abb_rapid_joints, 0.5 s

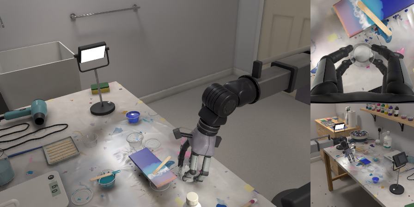R joints -89 126 120 -8 -72 114, 100 802 25, 13 31 -94, 92 -40 0, 41, tips 18 -28 146, 18 29 146, -18 26 146, -18 -26 146. Torso joints 687. Camera -353 1153 572, 77 -43 -48, -52 -85 -7
MoveAbsJ [-88.7,126.2,119.8,-7.7,-71.7,113.6], vmax, fine, tool0;
g_MoveTo 40.8;
Set_thumb [18.5,-28.2,145.7];
Set_index [18.4,28.6,146.4];
Set_middle [-18.4,25.9,146.5];
Set_ring [-18.4,-26.3,146.2];
Set_torso [686.9];

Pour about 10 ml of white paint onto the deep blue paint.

g_MoveTo 45.3;
Set_thumb [18.5,-30.8,146.4];
Set_index [18.4,31.4,146.8];
Set_middle [-18.4,27.8,146.8];
Set_ring [-18.4,-29.1,146.6];
